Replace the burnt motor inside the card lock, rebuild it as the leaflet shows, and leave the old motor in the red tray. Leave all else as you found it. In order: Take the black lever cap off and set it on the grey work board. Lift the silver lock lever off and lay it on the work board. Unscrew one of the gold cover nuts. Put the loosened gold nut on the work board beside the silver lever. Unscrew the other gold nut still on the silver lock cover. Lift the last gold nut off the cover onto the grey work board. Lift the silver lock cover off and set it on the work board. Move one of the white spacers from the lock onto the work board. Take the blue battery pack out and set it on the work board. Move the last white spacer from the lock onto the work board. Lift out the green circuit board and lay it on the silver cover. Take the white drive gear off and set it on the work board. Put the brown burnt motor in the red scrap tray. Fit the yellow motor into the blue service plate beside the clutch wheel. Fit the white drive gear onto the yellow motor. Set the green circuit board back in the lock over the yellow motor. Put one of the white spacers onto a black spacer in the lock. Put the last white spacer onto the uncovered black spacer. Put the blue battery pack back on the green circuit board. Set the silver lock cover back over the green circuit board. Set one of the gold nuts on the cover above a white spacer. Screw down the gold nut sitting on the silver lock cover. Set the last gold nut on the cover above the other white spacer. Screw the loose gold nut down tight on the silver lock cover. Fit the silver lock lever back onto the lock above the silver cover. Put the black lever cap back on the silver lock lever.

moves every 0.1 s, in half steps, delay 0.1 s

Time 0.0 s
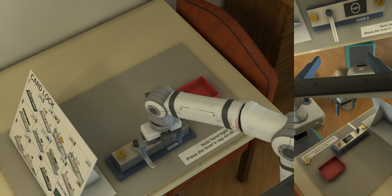C552 R497820446499600500589501545110e575737400

hold
R495500504
R491502511500498500460
R478514524500496500460
R461530539500494500460
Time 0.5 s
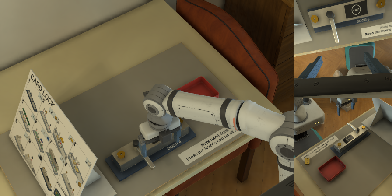C552 R495821448499600500589501546092e572738402

R448548552500492500460
R444556559500492500460
R444558559500492500464
R443556556500492500500
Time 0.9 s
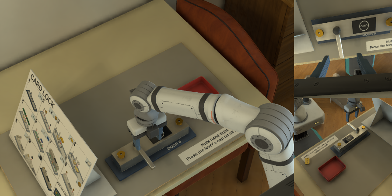C552 R484832460500600500586500551056e558743412

R453548548500492500500
R466534535
R483518520502496501500
hold
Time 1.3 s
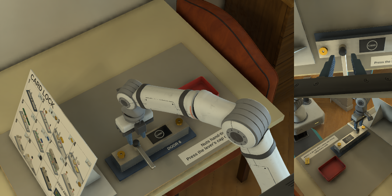C552 R476839467500600499584500554038e550748418

R500500500
hold
hold
R500508500
R500520500
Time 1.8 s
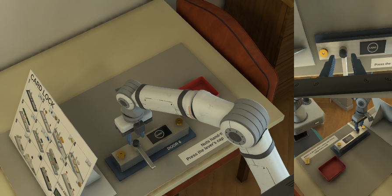C552 R476840468500600500583500555038e549749419

R500530500
R500532500500502500462
R500524500
R500512500500500500500
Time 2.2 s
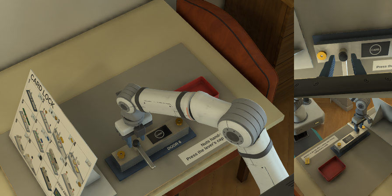C552 R476845468500600500584500555038e547750420

R500504500
hold
hold
hold
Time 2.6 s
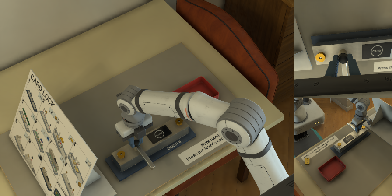C552 R476847468500600500584500555021e547750420

hold
R500496500
R500490500
R500478500
R500466500
R500464500
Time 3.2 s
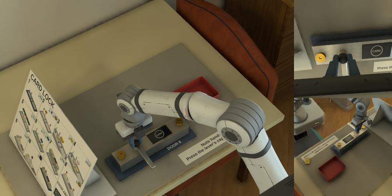C552 R476846468500600500584500555021e547750420

R500476500
R500486500
hold
hold
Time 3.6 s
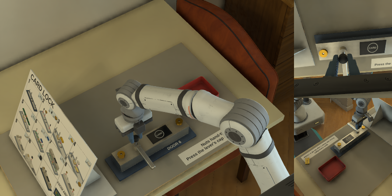C552 R476840468500600500584500555021e549749419

hold
R500504514
R499512535
R496524562
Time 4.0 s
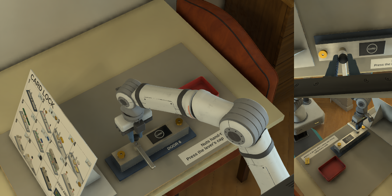C552 R476840470500600500584500555021e548749419

R496532581
R498538593
R498542596
R497542595
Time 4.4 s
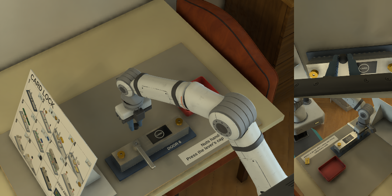C552 R475848489500600500584500555021e542759432

R498542593
R498546589
R497552579
R497558553
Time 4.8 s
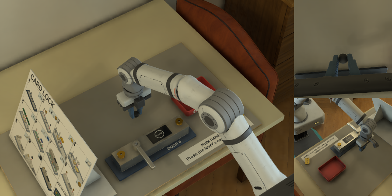C552 R475857506500600500584500555021e538767442

R498556529
R500540512
R501522503
R501508498
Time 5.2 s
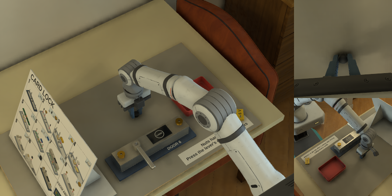C552 R474867512500600500584500555021e535775449

R501504498
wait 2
R501502498500502500517
R501500498
hold
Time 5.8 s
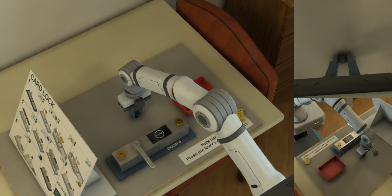C552 R474867512500600500584500554021e535775449

hold
hold
hold
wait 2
R500482500
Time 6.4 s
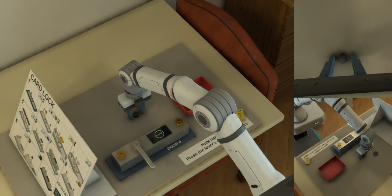C552 R475867512500600500584500554038e535775449

R500464496
R503446476
R506440454500498500497
R507442429502498501500
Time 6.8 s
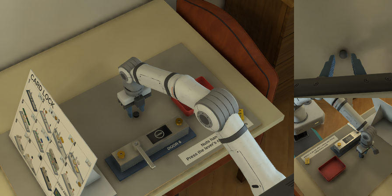C552 R475861510500600500584500554038e536772446

R509450411
R511454405502500501500
R512456403502500501500
R512460403502500501500
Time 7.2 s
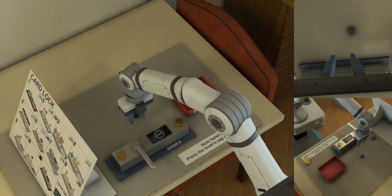C552 R477850493499600502584500555035e542759434

R512466403502500501500
R509480404
R509496407502500501500
R508508427
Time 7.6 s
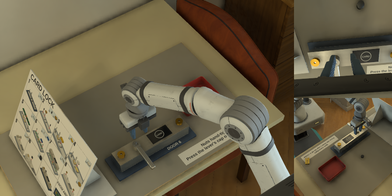C552 R479843473498600503584500555035e550749420

R508512450
R502508478
hold
R500500500
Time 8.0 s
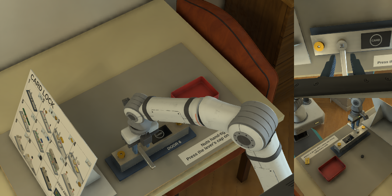C552 R480845461497600504584500555035e553746414

R500500500
R500502500
R500514500
R502526501
R502532501
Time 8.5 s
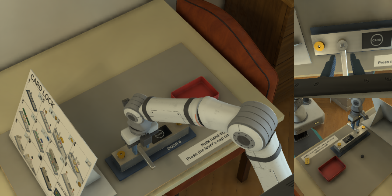C552 R480846461497600504584500555035e552746415

R500530500500500500465
R499520502
R500510500
hold
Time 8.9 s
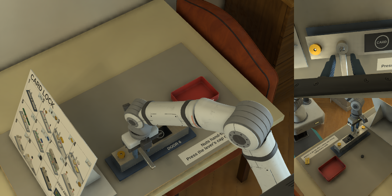C552 R480852462498600504584500555032e550748416

hold
hold
hold
hold
R500488500
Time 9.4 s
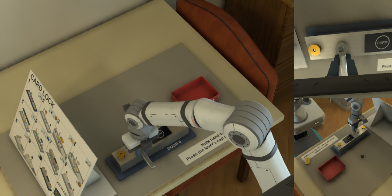C552 R480852462498600504584500555015e550748416

R500474500
R500454500
R499440502
R498432503500506500500
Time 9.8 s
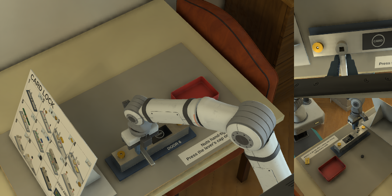C552 R480844462498600504584500555015e553746414

R492438509501518498500
R477470521501546498500
R460504536501574498500
R451532547501596498500
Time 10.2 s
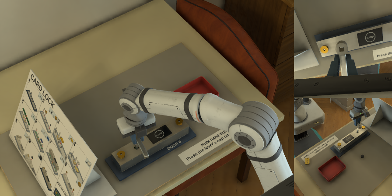C552 R477836465499600505594499534015e553746414

R447542554501606498500
R447550554503608499500
R446558551506606499500
R451572547507598500500
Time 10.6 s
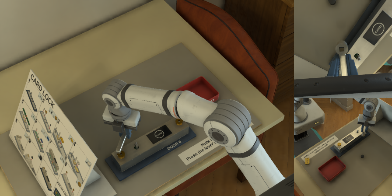C552 R466846476504600504592498461015e539756424

R457582542507586500500
R469582530506562499500
R482572517504536500500
R494550506502516501500
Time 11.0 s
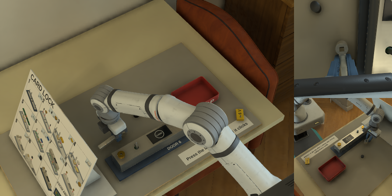C552 R458862483508600504559499419015e527770432

R500526500
R500508500
hold
R500504500500500500500
hold
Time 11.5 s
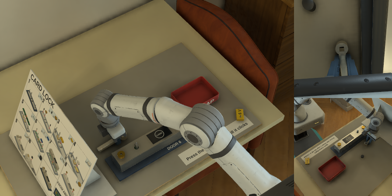C552 R457867484507600505555500416015e525773434

R500504500500500500521
R500502500
R500500500
hold
hold
